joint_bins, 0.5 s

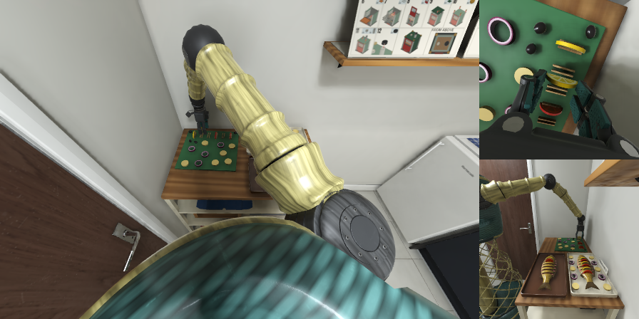R joints 109 9 -10 66 9 -43 -65, 912 -418 76, 1 0 -100, 73 -68 1, 55. Torso joints 826. Base. Head -40 51. Camera 110 -50 789, 48 -41 -77, -65 -76 0

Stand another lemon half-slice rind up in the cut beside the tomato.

164 138 120 195 125 160 110 125 128 128 128 128 128 128
